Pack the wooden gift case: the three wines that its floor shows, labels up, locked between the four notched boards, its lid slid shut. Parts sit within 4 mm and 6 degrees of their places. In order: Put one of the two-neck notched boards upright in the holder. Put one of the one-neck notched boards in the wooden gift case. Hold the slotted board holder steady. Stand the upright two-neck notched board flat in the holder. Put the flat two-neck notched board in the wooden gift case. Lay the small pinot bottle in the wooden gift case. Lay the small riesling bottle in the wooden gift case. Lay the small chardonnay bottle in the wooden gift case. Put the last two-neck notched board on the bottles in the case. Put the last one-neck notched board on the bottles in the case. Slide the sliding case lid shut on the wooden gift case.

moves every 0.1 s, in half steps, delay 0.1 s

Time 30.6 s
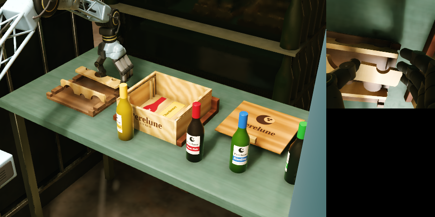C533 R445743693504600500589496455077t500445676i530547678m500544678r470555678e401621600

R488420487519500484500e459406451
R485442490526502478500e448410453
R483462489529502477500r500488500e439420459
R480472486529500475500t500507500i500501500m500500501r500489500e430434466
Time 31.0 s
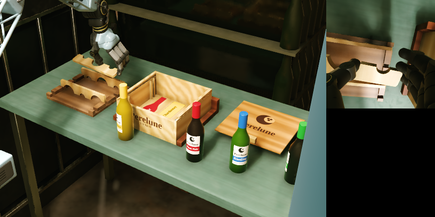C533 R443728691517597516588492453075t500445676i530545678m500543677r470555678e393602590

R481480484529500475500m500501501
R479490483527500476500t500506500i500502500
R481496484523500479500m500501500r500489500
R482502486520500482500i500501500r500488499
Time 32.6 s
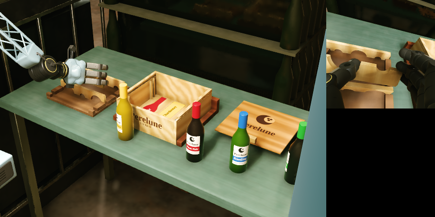C533 R427731675556542571582480447075t500445676i530546678m500543678r470556678e323608599

R480532453533498477500e440620547
R480530453532496478500e453626544
R481528451530496480500e464626537
R485524455526498482500e471612529
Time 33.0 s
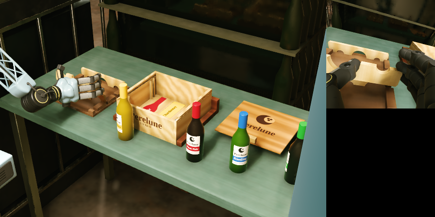C533 R422736665558516580581480445075t500445676i530546678m500543678r470556678e311632608

R490518466520498487500e483588521
R495514479514500493500e495556513
R499510491506500496500e502526507
R501504498e503510503
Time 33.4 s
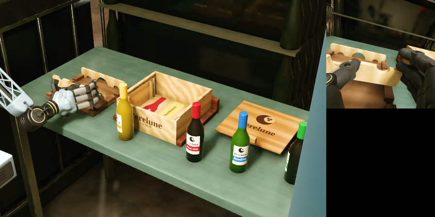C533 R420739659558500581580481443075t500445676i530546678m500543678r470556678e306649612

hold
hold
hold
R498512499499502502500
R496522500499502504500
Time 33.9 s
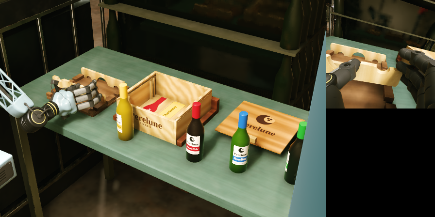C533 R420739659558500581580480443075t500445676i530546678m500543678r470556678e306650613

R496526500499500504500
R497524501
R500520500499500502500
R500514500
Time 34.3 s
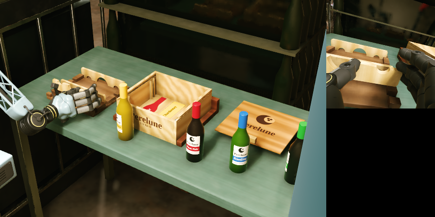C533 R420744659558502581580481443075t500445676i530546678m500543678r470556678e307653614

R500508500
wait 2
Rt500504500r500493500
R501500498t500499500r500499500
Ri500501500m500501500r500501500
Rt500499500
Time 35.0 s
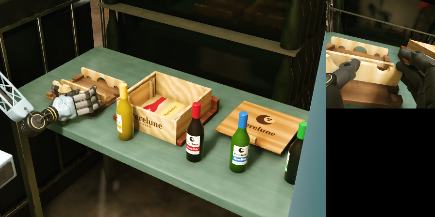C533 R420746659559502581580481443077t500444676i530546678m500543678r470557678e307654614

Rt500499500i500502500m500502500r500501500
R500500500i500502500m500503500r500501500
R500498500t500495500i500506500m500507500r500505500
R500496500t500490500i500512500m500516500r500508500e493502497
R501492498i500513500m500517500r500508500
R497486497t500495500m500511500r500504500
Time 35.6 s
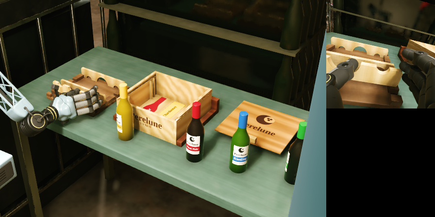C533 R420745659558502581580481443093t500438676i530554678m500554678r470563678e307654614

R496476494t500500499r500501500
R493466491r500498500
R492464488
R492466488r500497500
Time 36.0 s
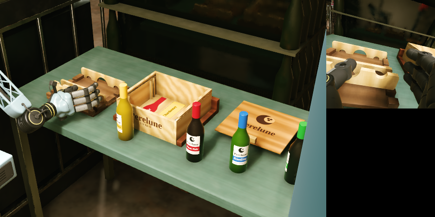C533 R418740657559502581580481443102t500436676i530561678m500561678r470565678e306649612

R497480492r500497500e490484492
R499494497
R500500500
hold
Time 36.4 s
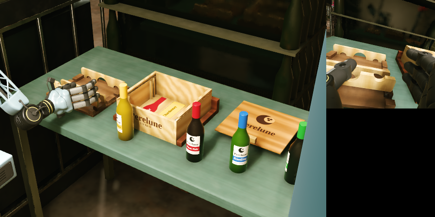C533 R417736656558502581580481443102t500437676i530561678m500561678r470562678e304645610

hold
hold
R498488506492500499500t500503500i500496500m500497500r500497500
R496474511482498497500t500507500i500493500m500493500r500494500
R491460516473498498500t500510500i500490500m500490500r500491500
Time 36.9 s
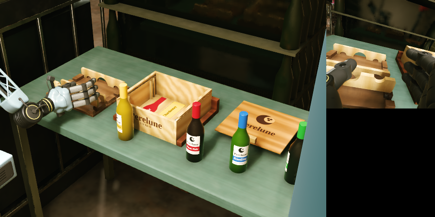C533 R417735657558505581580478444100t500438675i530559678m500560678r470561678e304643609

R489454522467498497500t500510500i500489500m500489500r500489500e486400449
R489452523463496496500t500508500i500488500m500489500r500488500e487396441
R485454522460494497500t500506500i500488500m500488500r500488500e495398438
R485460522460492497500t500506500i500488500m500488500r500488500
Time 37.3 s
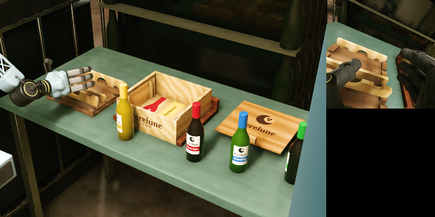C533 R415727661557521580580465452079t500447676i530548678m500549678r470550678e301624600

R482466523462492498500t500508500i500488500m500488500r500489500
R482472523462490498500t500510500i500488500m500488500r500489500
R480476522462488498500t500512500i500495500m500494500r500489500
R480480522462488498500t500512500i500495500m500495500r500494500
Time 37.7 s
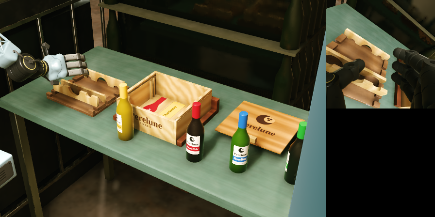C533 R411719666552544573582450472054t500456676i530532678m500533678r470535678e303604587

R480486522464486499500t500512500i500497500m500496500r500495500
R479490522464484499500t500501500
R479494520463484500500t500503499i500496499m500495499r500495499
R479500520465482501500t500502500i500499500m500499500r500499500
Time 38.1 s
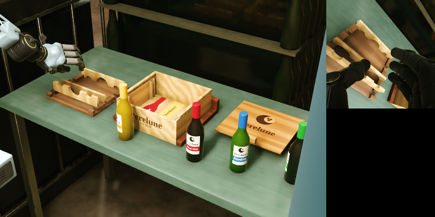C533 R406717671546562564582444495040t500466676i530529678m500529678r470529678e310591579

R480502518467482502500t500501500
R483504515471484502500t500504500i500499500m500498500r500499500
R485506511475484503500t500501500i500501500m500501500r500501500
R487508512477486504500t500501500i500499500m500499500r500500499
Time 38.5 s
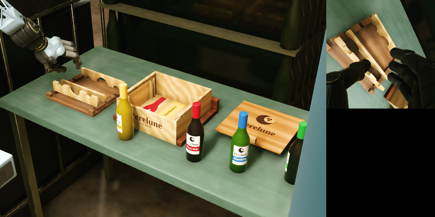C533 R402718674540574554582445516037t500467675i530528678m500527678r470527678e326582574

R489508511480486503500t500501500i500501500m500501500r500501500
R487510510480486503500m500501500
R487512510481486505500
R489514511478484506500e577500502
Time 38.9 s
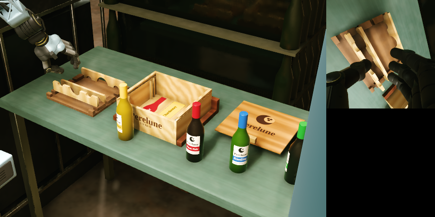C533 R399721676533583544580450535036t500469675i530528678m500528678r470528678e342578573

R487518510476480506500e565508511
R483524510474478507500e560514517
R487528512473476509500e564520523
R489532511472476510500e569528527
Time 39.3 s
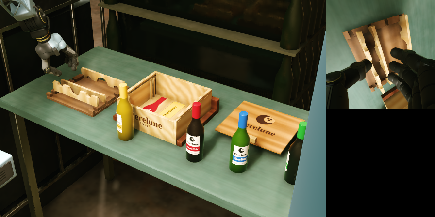C533 R395726678524592532575462554036t500469675i530528678m500528678r470528678e356579575

R489534511472474510500e570532530
R490538509474474511500e567538533
R493540508476474512500e562542533
R496536505478476511500e555542530
